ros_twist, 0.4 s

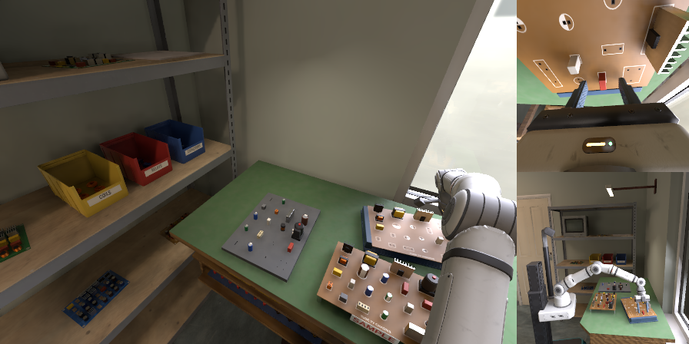R 724 -308 59, -1 -38 -93, 100 -2 0, 58. Base. Camera 10 176 659, 80 25 -54, 30 -96 0

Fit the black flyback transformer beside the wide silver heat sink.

twist: {linear: {x: -0.038, y: 0.150, z: 0.095}, angular: {x: 0.00, y: 0.00, z: -0.04}}
gripper: {position: 0.058}
cmd_vel: {linear: {x: 0.000, y: 0.000}, angular: {z: 0.000}}
